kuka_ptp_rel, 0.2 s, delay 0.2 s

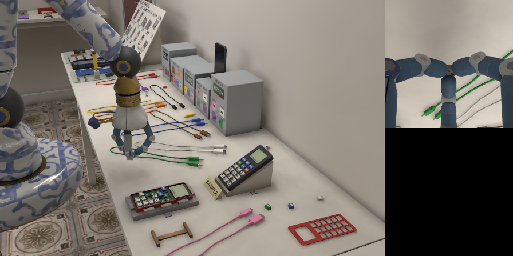R joints -1 6 -18 135 4 39 -86, 354 -83 51, 0 1 -100, 40 92 1, 8, tips 0 -11 132, 12 6 133, -11 6 133. Torso joints 457. Base. Camera 188 -949 567, 32 83 -45, 93 -36 0

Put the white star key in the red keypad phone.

PTP_REL {A1 2.75, A2 2.89, A3 -5.39, A4 -2.63, A5 2.44, A6 0.43, A7 -7.66}
GRIP(0.0)
